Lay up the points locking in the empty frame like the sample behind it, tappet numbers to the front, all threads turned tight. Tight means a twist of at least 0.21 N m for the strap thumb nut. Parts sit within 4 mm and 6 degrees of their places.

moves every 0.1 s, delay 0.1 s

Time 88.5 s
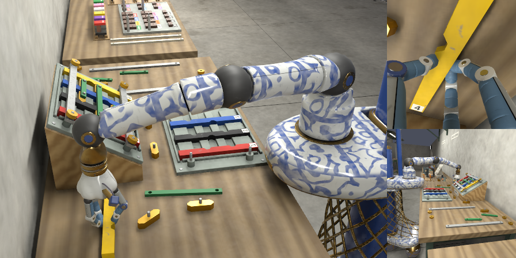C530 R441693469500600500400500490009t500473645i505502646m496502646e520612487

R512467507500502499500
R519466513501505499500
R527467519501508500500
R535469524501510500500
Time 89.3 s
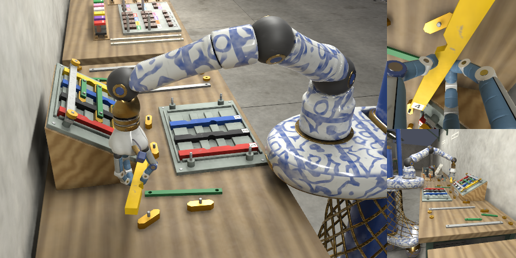C530 R461671484498600500400498509009t500473645i505502646m496502646e539581480

R533493532501512499500e519479503
R531496534501512498500
R529497535501512499500
R528497535501511499500
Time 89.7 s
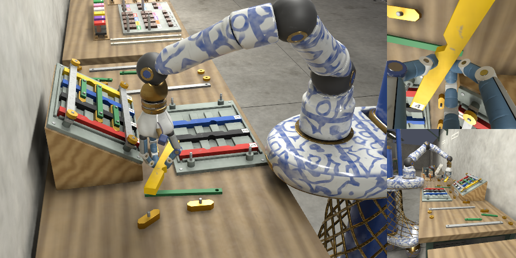C530 R476668498498600499404499527009t500473645i505502646m496502646e549571481

R527497535501511499500
R525497536501512499500
R522497537500512499500e504492508
R521497537500511499500e501494508
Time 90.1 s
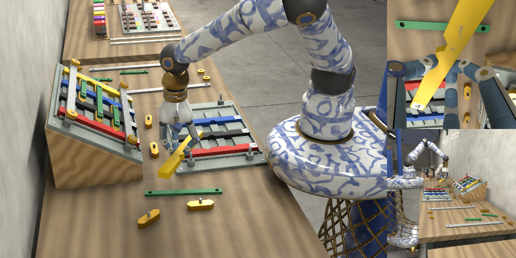C530 R489668515498600500411498545009t500473645i505502646m496502646e554563486

R520497537501511499500e499493511
R518497538501512499500e497493513
R516497539500512500500e494495514
R515497540500511500500e493496515
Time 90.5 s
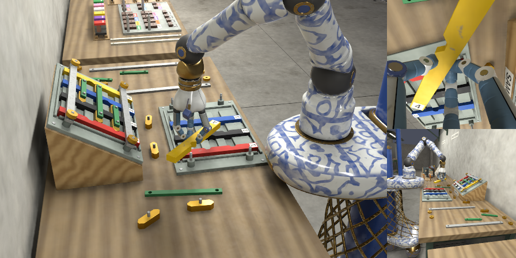C530 R496668529498600500418498558009t500473645i505502646m496502646e554561490

R513497540500511500500
R511497541500512499500
R510497541500512499500
R509498542500511500500
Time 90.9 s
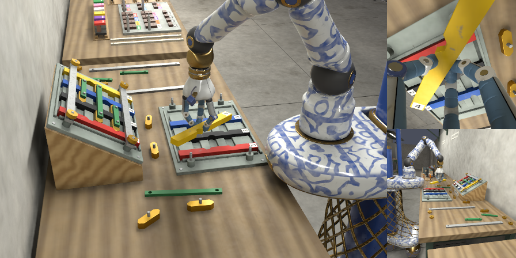C530 R503668548498600500431499573009t500473645i505502646m496502646e548559500

R507497543500511500500e480505518
R505497544500511500500e478508518
R503497544501511500500e479508522
R503497544500512500500
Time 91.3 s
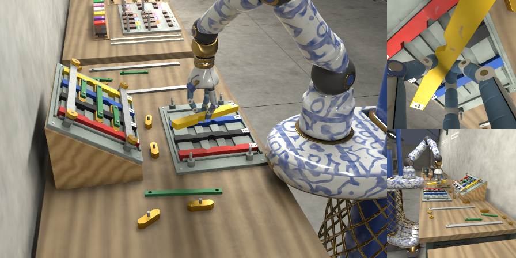C530 R506668565497600500443499582009t500473645i505502646m496502646e541560506

R501498545500512500500
R499500545500511500500
R498505546500511500500
R497511547500511500500e473523534
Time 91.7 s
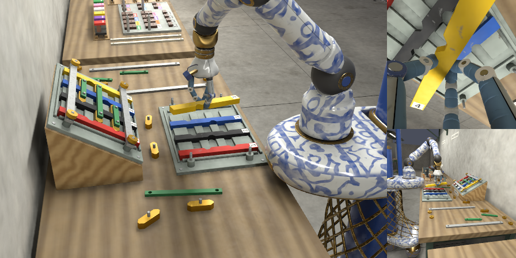C530 R506669584497600500458499591009t500473645i505502646m496502646e532564518

R495516547500511500500
R493520545500511500500
R493520540500510501500
R494517532500508501500
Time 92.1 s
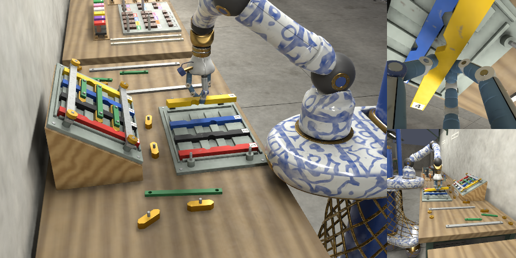C530 R504676605498600500474499596009t500473645i505502646m496502646e521575534

R496511521500505501500
R498505511
R499500504
R500498500500500500500
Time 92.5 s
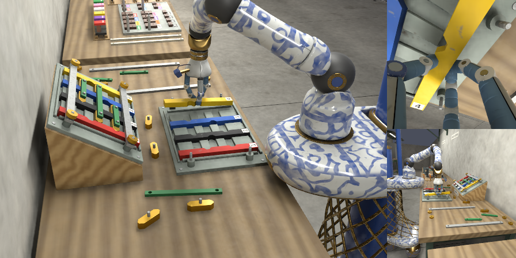C530 R503683615497600500482499598009t500473645i505502646m496502646e517583544

hold
hold
hold
R502498499503501499500
R503500499506502498500
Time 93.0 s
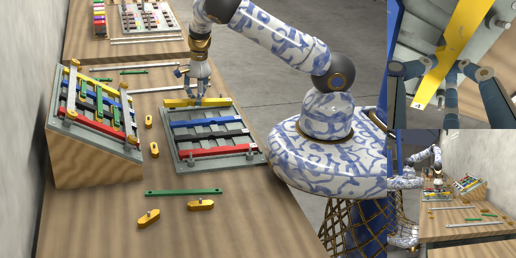C530 R503683615497600501482498598009t500473645i505502646m496502646e517583542

R503501499506502498500e495506485
R503501499506501498500
R502501499505501498500
R503501499504501498500
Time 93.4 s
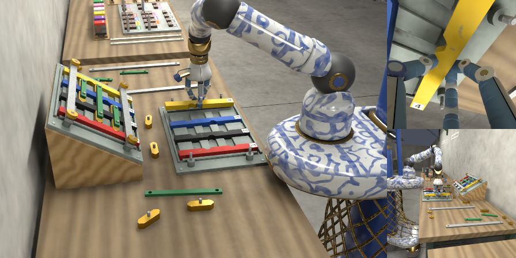C530 R504685615500599511484489598009t500473645i505502646m496502646e515585536

R502501499503501498500
R501501499502501499500
R501503499
R501504500
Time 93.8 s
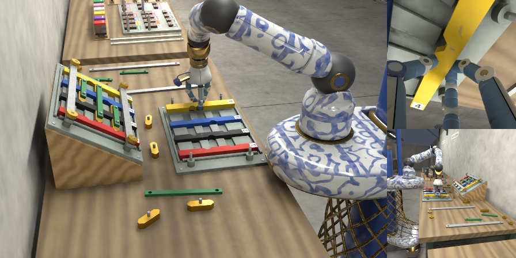C530 R504687615502599516485485598009t500473645i505502646m496502646e514586534

R500504500
R500503500
hold
hold
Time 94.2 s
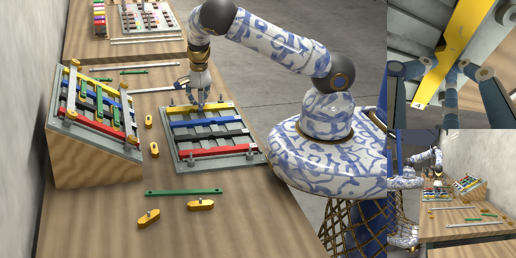C530 R504689615502599516485485598009t500473645i506501646m496502646e514587535

R501500500500500500500t500518492i477488481m524487480
R500500501t500506498i491496495m509495495
R500499501t500499500i500501500m499500500
R500498502i501501500m499501500
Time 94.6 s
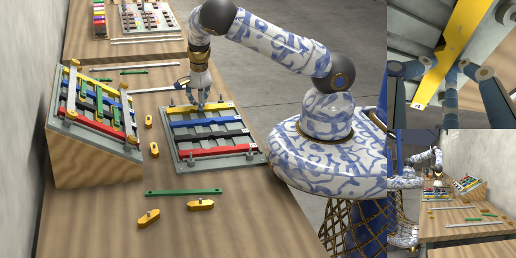C530 R504689615502599516485485598011t500470646i506501646m496501646e514587535

Rt500500499i501501500m499501500
R500498502t500500499i501501499m499501499
R500497502t500496500i505504500m495504500
R500496501t500489500i515510500m485509500
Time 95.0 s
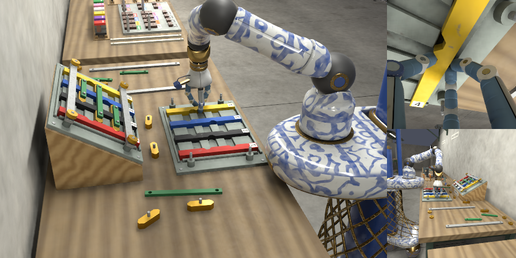C530 R504689616502599516485485598017t500467646i508503646m493503646e514587536

R500495500t500489500i517511501m481511500
R500494500t500493500m485509500
R500493500t500501500
R500493500t500504500i503502500
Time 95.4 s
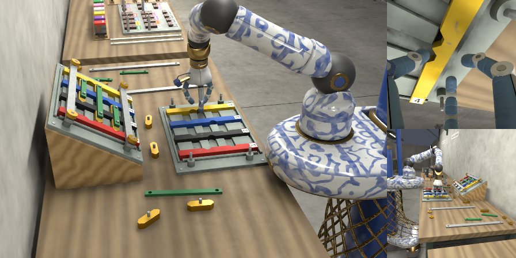C530 R504687616502599516485485598048t500457646i523513646m477513646e514586536

R500494500t500505500
R500496500t500505500
Rt500505500i500501500
R500499500t500505500
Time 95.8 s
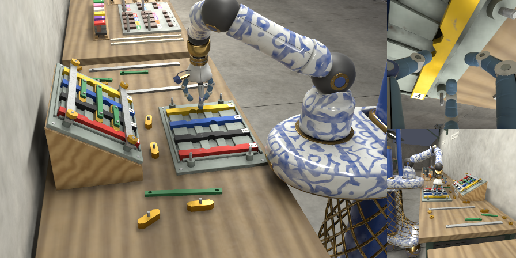C530 R504684616502599516485485598050t500462646i526515647m474515646e515585535

Rt500504500
Rt500504500
Rt500501500i498499500m502499500
R501498497499501500500t500506500i493496500m507496500
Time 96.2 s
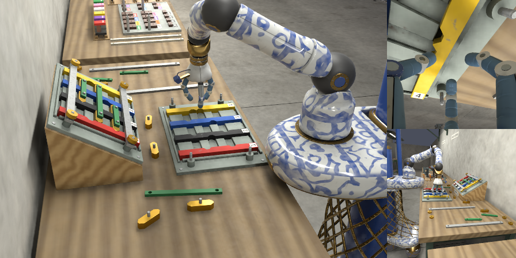C530 R504684616502599515485485598045t500468646i526515647m474515646e515585535

R502495491497504500500t500511500i490494500m510495500
R504493478494510500500t500511500i490494500m510494500
R505493465490515499500t500511500i495497500m504498500
R507495456487519498500t500504501i496497500m504497500e504494485
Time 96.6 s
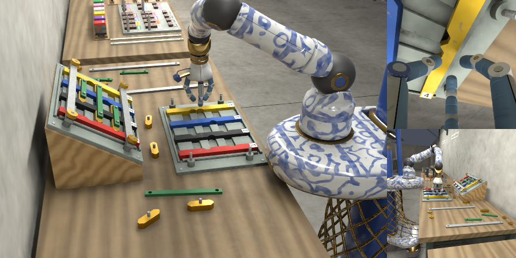C530 R505682612502599511493489599026t500478646i517510647m482510647e516583533

R508498452486522498500t500504500m503498500e503496485
R509500449485523496500t500502499i495497498m505497498e503496486
R509500448484523495500t500509496i488493494m511494494e503497487
R509500449484523493500t500501499i498499499m502499499
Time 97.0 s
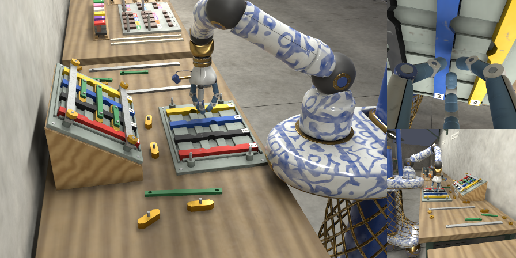C530 R509682588505599487528511595013t500484646i512507646m488507646e518580525

R509499449485522492500t500504499i495497498m505498498
R509500449485522491500t500497502i506504503m495503503
R509500449485521490500t500500501i500501500m500500501e501501488
R508500453487519489500t500497502i505503503m496502503
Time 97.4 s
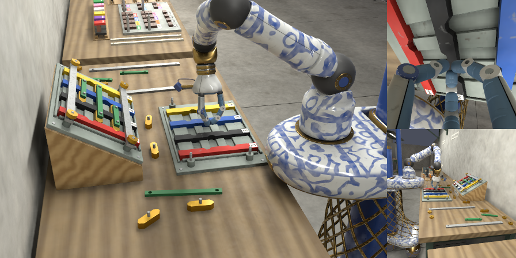C530 R512682568507594467556523580005t500488645i508504644m491505644e520579521

R507500460489516490500i503502502
R505500473492511493500
R503499486495506496500
R501500494i501500500
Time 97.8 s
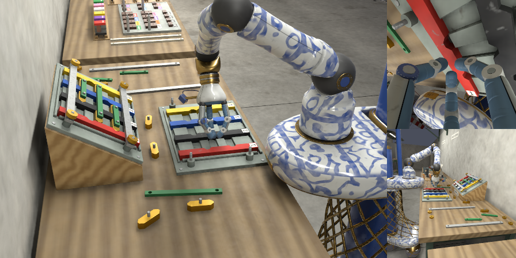C530 R515681550509587451576525559013t500485647i512507647m488507647e520579516

hold
hold
hold
hold
R502507500501500500500
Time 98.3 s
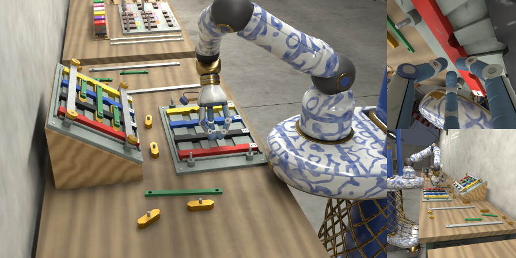C530 R515682549510586450577526558013t500485647i513507647m488507647e520579516

R503514500502499500500
R502515500
R501512499
R501507497
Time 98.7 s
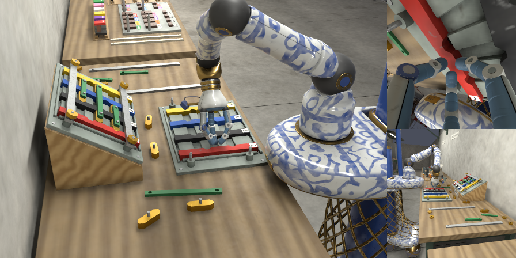C530 R516687549510587451577524560013t500485647i513507647m488507647e518582517

R501503495
R502501494e501502493
R501500494m499501500
R501500495
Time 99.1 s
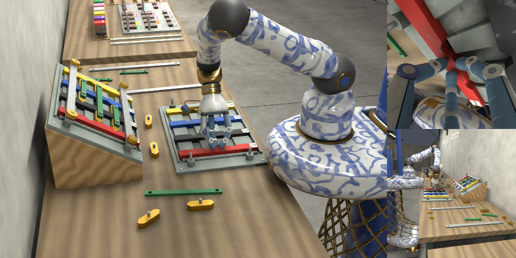C530 R517688547510587451577524560014t500485647i514508647m488506646e519583514

R501500496
R500499499i498499499
R500497501i497499499
R499494503i496499499
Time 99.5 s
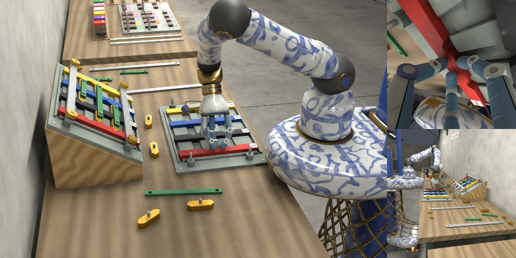C530 R517688547510587452577524560016t500485647i515508647m487507647e519582514

R499490504
R500488503
R500489502i500499500
R500493502i501500500
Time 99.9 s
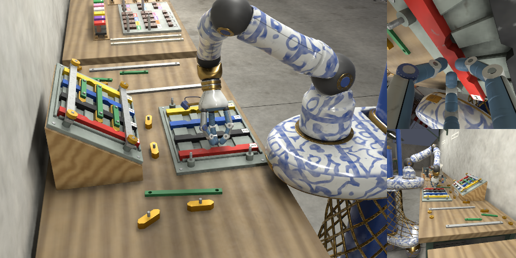C530 R516684548510587451577525559013t500485647i512507646m487508647e521579515

hold
hold
hold
R499499495500499500500t500497500i503502500m498501500
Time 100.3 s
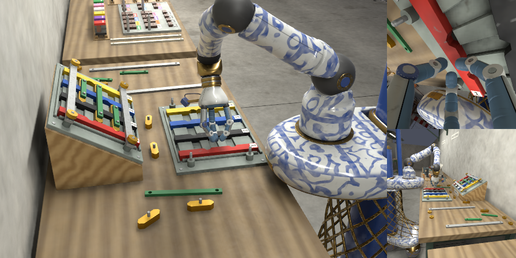C530 R516682548510587451577525559014t500485647i513507646m487508647e521579515

R497499488501497502500
R493497474504492505500m498501500
R488496460506487508500e525485461
R484495450507483510500e533485455
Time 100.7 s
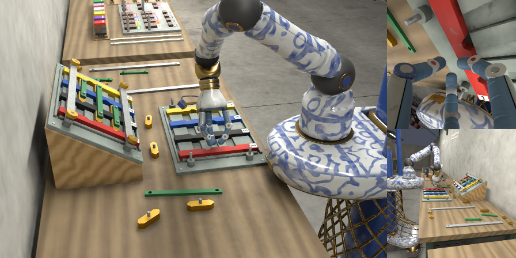C530 R514682541510589455570526567019t500482647i515509646m485509647e524576509

R480495445507481510500e538486456
R478494444507480510500e538490460
R476495445508479510500e535495465
R473497447508479509500e529501469
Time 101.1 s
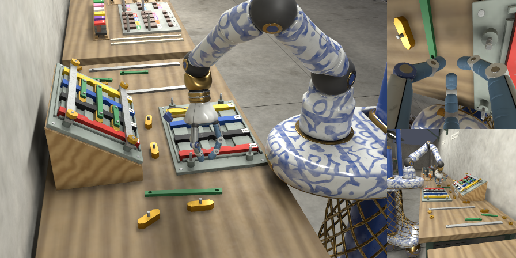C530 R504680518507595468543525586020t500482647i516509646m485509647e540571490

R471499449508479508500e522508472
R468502450508479507500e515514474
R467505452508479507500e508520476
R464506454508479506500e502524479
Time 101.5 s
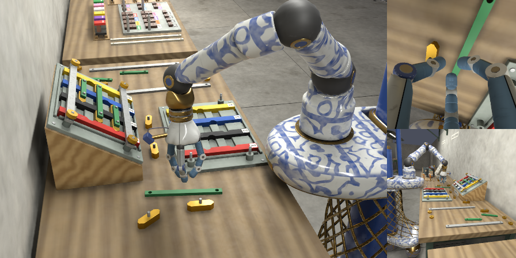C530 R489680493504599485507515599020t500482647i516509646m485509647e550576475

R462506456508479505500e496528482
R463505460507480504500e491528486
R467505467506483504500
R477504479504489503500
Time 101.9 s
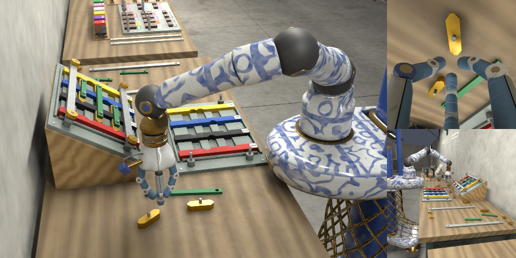C530 R473682476501600498477503597020t500482647i516509646m485509647e547588468

R487502491502494501500
R495501498
R498500501500500501500
hold
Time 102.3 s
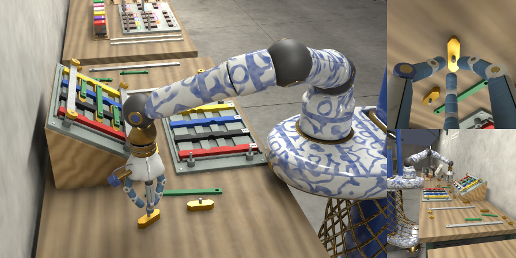C530 R470683473500600500471500596020t500482647i516509646m485509647e546591468

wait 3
R500500501
hold
R500500501
hold
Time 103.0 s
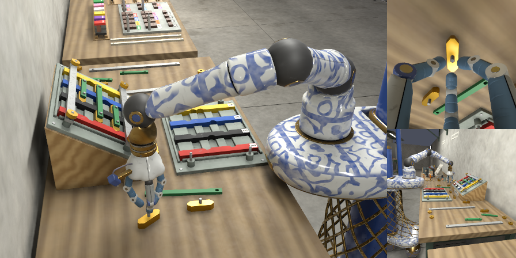C530 R470683473500600500472500596020t500482647i516509646m485509647e546591468

hold
R500505502500499500500t500503500i498499500m503499500
R501510503t500503499i497498499m503498499
R501513502500499500500t500507497i492495496m508495496
R500513500t500501500i500499500m501499500
